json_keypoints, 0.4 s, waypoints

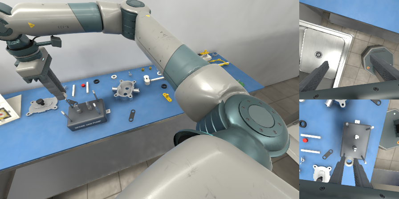R 601 -28 172, 1 0 -100, -90 43 -1, 26. L 451 476 306, 0 0 -100, 0 -100 0, 128. Base. Head -44 49. Camera 111 -51 531, 46 -46 -76, -70 -72 0
{"right": {"points": [599.9, -28.0, 292.0, 621.3, -37.8, 172.2, 580.2, -18.3, 171.9]}, "left": {"points": [451.0, 476.3, 425.8, 450.9, 401.9, 306.1, 450.6, 549.9, 305.5]}, "base": [0.0, 0.0, 0.000], "head": [-0.773, 0.863]}

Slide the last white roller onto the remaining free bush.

{"right": {"points": [508.7, -176.3, 287.9, 517.6, -181.1, 167.9, 498.8, -172.2, 167.9]}, "left": {"points": [451.0, 475.5, 426.4, 450.9, 401.2, 306.6, 450.7, 549.2, 306.3]}, "base": [0.3, 0.0, 0.000], "head": [-0.770, 0.863]}
